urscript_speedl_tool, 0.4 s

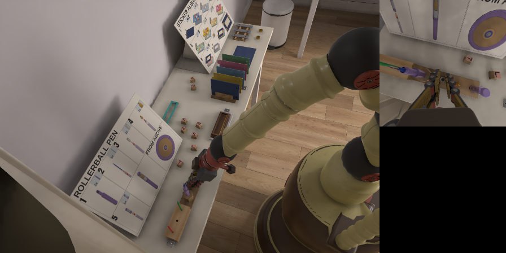R -100 956 398, -43 90 3, 7 0 100, 13. Camera 997, -9 83 56, 99 11 0

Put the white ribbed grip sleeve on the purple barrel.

speedl(in_tool([0.017, 0.001, -0.037, 0.00, 0.00, 0.00]), a=5)
rq_move(255)
